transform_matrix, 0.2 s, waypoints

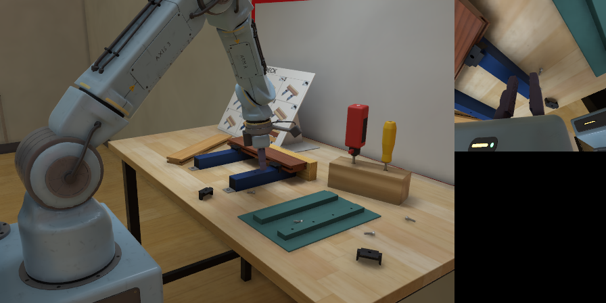R 572 117 75, 10 -5 -99, -53 -85 -1, 21. Base. Camera -52 -665 431, 52 80 -31, 84 -55 0
matrix: 0.844 -0.526 0.102 0.572 -0.523 -0.851 -0.055 0.117 0.115 -0.007 -0.993 0.075; gripper: 0.021
base: 0.000 0.000 0.000

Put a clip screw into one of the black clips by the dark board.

matrix: 0.796 -0.606 -0.009 0.562 -0.606 -0.796 0.013 0.114 -0.015 -0.004 -1.000 0.074
